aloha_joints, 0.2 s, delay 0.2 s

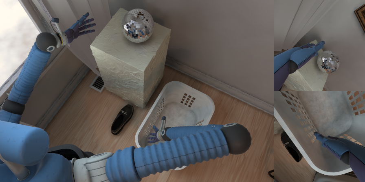R joints 46 105 -86 127 124 -4 93, 336 -485 289, 47 79 -40, -20 -34 -92, 33, tips 78 101 99, 34 144 127, 6 154 135, -22 145 128. L joints 93 -3 -43 99 50 -70 121, 747 -357 872, -19 -98 -9, -84 11 53, 48, tips 77 -101 98, 36 -158 114, 6 -169 120, -24 -159 115. Torso joints 14. Camera 19 -392 1713, 40 -8 -91, -26 -97 -2
[1.625, -0.053, -0.754, 1.729, 0.879, -1.217, 2.108, 0.41, 0.077, -0.101, 0.098, 0.036, -0.158, 0.114, 0.006, -0.169, 0.120, -0.024, -0.159, 0.115, 0.807, 1.826, -1.498, 2.223, 2.163, -0.070, 1.624, 0.28, 0.078, 0.101, 0.099, 0.034, 0.144, 0.127, 0.006, 0.154, 0.135, -0.022, 0.145, 0.128, 0.014]

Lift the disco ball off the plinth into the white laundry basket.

[1.764, -0.023, -0.946, 1.635, 0.938, -1.051, 2.253, 0.41, 0.077, -0.101, 0.099, 0.036, -0.158, 0.114, 0.006, -0.169, 0.120, -0.024, -0.159, 0.115, 0.890, 2.021, -1.470, 2.355, 2.228, -0.170, 1.615, 0.28, 0.078, 0.101, 0.098, 0.034, 0.144, 0.127, 0.006, 0.154, 0.135, -0.023, 0.145, 0.128, 0.014]
